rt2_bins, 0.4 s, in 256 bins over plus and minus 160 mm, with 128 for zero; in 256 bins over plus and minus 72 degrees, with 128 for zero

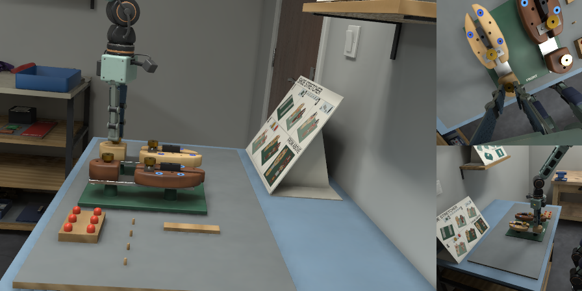R 414 182 931, 0 0 -100, -19 -98 0, 24. Base. Camera 546 -1031 1229, 9 96 -25, 99 -7 10

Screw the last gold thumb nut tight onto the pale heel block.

0 128 128 128 128 128 37 231 128 128 128
